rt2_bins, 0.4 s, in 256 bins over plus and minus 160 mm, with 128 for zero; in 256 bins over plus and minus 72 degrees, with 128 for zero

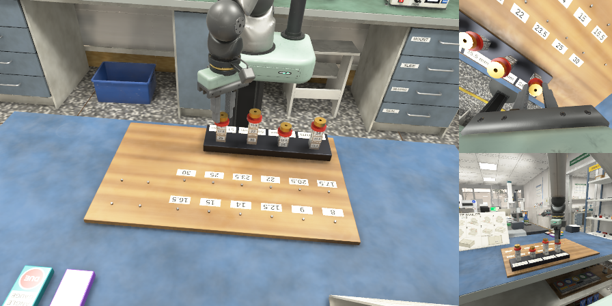R 500 -65 111, 0 0 -100, 65 -76 0, 27. Base. Camera 1186 -27 579, -76 -2 -65, -6 100 5

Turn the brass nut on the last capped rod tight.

0 127 128 128 128 128 128 158 128 128 128
